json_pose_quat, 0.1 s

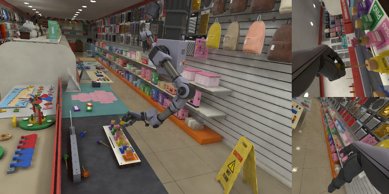R 540 -747 609, -6 -20 -98, 15 -97 19, 96, tips 15 -12 123, 26 105 124, 5 106 125, -16 106 122, -40 102 103. L 166 443 176, 34 85 -41, -93 25 -27, 3, tips 15 -34 124, 22 -59 125, 5 -44 66, -12 -42 59, -28 -39 53. Base. Camera -407 1513 745, 35 -89 -28, -92 -39 8
{"right": {"position": [0.540, -0.747, 0.609], "rotation": [0.097, 0.992, 0.072, -0.039], "gripper": 0.096, "thumb": [0.015, -0.012, 0.123], "index": [0.026, 0.105, 0.124], "middle": [0.005, 0.106, 0.125], "ring": [-0.016, 0.106, 0.122], "little": [-0.040, 0.102, 0.103]}, "left": {"position": [0.166, 0.443, 0.176], "rotation": [0.491, -0.568, 0.618, 0.234], "gripper": 0.003, "thumb": [0.015, -0.034, 0.124], "index": [0.022, -0.059, 0.125], "middle": [0.005, -0.044, 0.066], "ring": [-0.012, -0.042, 0.059], "little": [-0.028, -0.039, 0.053]}, "base": [0.000, 0.000, 0.000]}

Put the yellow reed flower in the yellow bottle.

{"right": {"rotation": [0.097, 0.992, 0.073, -0.040]}, "left": {"position": [0.166, 0.443, 0.169], "gripper": 0.000, "thumb": [0.016, -0.040, 0.123], "index": [0.022, -0.054, 0.123], "little": [-0.027, -0.040, 0.053]}}
